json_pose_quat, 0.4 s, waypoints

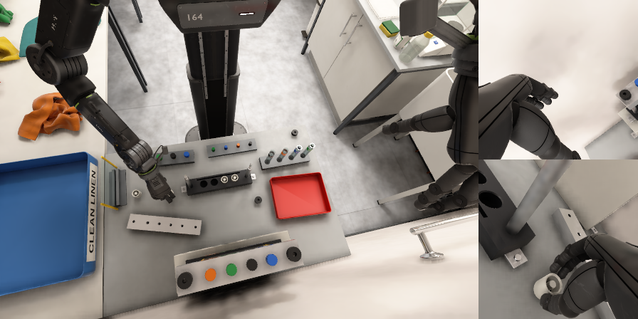R 378 -248 31, 2 1 -100, 94 35 2, 28, tips 13 20 104, 20 60 105, 5 60 105, -8 34 55, -18 33 50. L 547 156 595, 0 0 -100, -100 0 0, 81, tips 13 10 103, 18 -89 104, 3 -90 105, -11 -90 102, -24 -88 86. Base. Camera 591 -86 829, -34 14 -93, 20 98 8
{"right": {"position": [0.378, -0.248, 0.031], "rotation": [0.004, 0.571, 0.821, 0.009], "gripper": 0.028, "thumb": [0.013, 0.020, 0.104], "index": [0.020, 0.060, 0.105], "middle": [0.005, 0.060, 0.105], "ring": [-0.008, 0.034, 0.055], "little": [-0.018, 0.033, 0.050]}, "left": {"position": [0.547, 0.156, 0.595], "rotation": [0.001, 0.707, -0.707, -0.001], "gripper": 0.081, "thumb": [0.013, 0.010, 0.103], "index": [0.018, -0.089, 0.104], "middle": [0.003, -0.090, 0.105], "ring": [-0.011, -0.090, 0.102], "little": [-0.024, -0.088, 0.086]}, "base": [0.000, 0.000, 0.000]}

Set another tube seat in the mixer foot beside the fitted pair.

{"right": {"position": [0.378, -0.248, 0.028], "rotation": [0.005, 0.571, 0.821, 0.008], "gripper": 0.022, "thumb": [0.013, 0.024, 0.105], "index": [0.020, 0.055, 0.106], "middle": [0.005, 0.055, 0.106], "ring": [-0.009, 0.033, 0.055]}, "left": {"rotation": [0.000, 0.707, -0.707, 0.000]}}
